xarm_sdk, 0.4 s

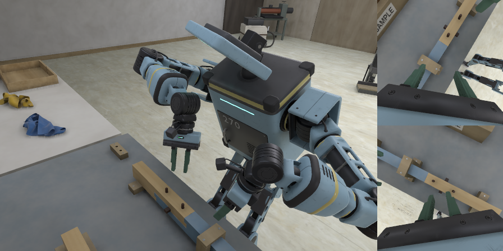R 474 54 206, 24 20 -95, 64 -77 0, 28. L 462 243 186, 14 -39 -91, -94 -34 0, 70. Base. Camera 884 564 742, -57 -65 -50, -77 64 4
right.set_servo_cartesian([473.9, 53.9, 206.0, 180.0, -18.2, 39.7])
right.set_gripper_position(220)
left.set_servo_cartesian([461.7, 243.1, 186.4, 179.9, -24.6, -70.1])
left.set_gripper_position(541)
base.move(0.0, 0.0, 0.0)

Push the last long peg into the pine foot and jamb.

finish()
